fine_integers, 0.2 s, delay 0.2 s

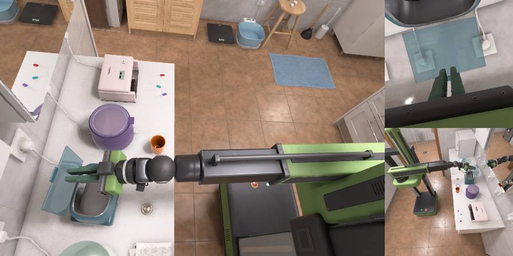R 16 953 230, 2 94 -33, -100 3 3, 10. Camera -178 731 901, 47 -16 -87, -4 -99 16
1624,95260,23000,-14164,14897,10396,1000

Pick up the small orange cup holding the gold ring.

5378,84564,21448,-14395,15507,9640,3310
